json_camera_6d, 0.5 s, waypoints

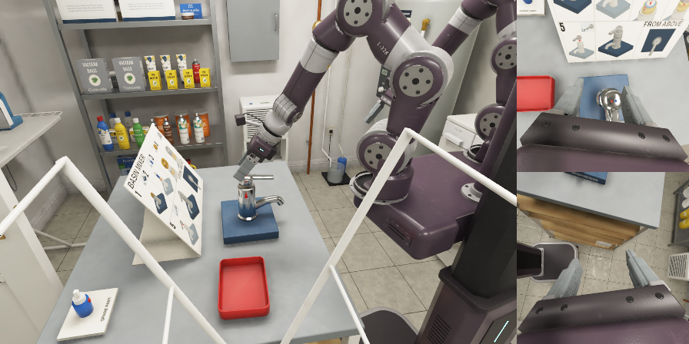R 404 -155 1007, -54 75 38, -46 -64 62, 76. L -49 -8 854, -56 69 46, 10 -49 86, 64. Base. Camera 643, -3 -86 -50
{"right": {"position": [0.404, -0.155, 1.007], "rotation": [-0.709, -0.156, -0.687, -0.457, -0.641, 0.617], "gripper": 0.076}, "left": {"position": [-0.049, -0.008, 0.854], "rotation": [-0.823, -0.530, -0.205, 0.102, -0.492, 0.865], "gripper": 0.064}, "base": [0.000, 0.000, 0.000]}

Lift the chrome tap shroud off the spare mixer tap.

{"right": {"position": [0.405, -0.155, 1.007], "rotation": [-0.709, -0.156, -0.688, -0.457, -0.641, 0.617], "gripper": 0.075}, "left": {"position": [-0.025, -0.028, 0.871], "rotation": [-0.763, -0.604, -0.228, 0.107, -0.467, 0.878], "gripper": 0.064}, "base": [0.000, 0.000, 0.000]}
